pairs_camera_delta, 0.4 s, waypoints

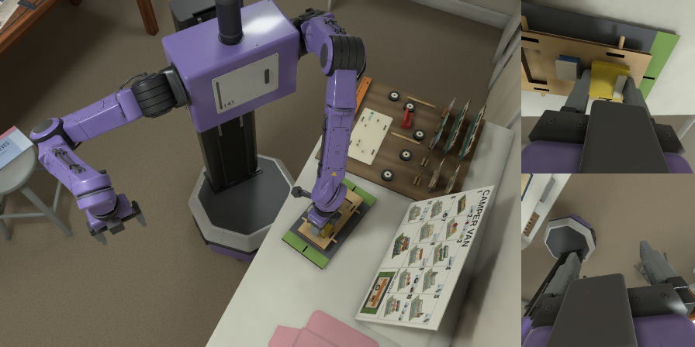R -350 142 1157, 3 49 87, -88 42 -21, 94. L 178 151 1341, 2 49 87, -64 68 -36, 51. Base. Camera 1298, -3 -49 -87

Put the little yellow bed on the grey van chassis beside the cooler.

R: position x=+0 y=+0 z=+0 | L: position x=+0 y=+0 z=+1 grip=+12 | base forward=+0 left=+0 turn_left=+0.0
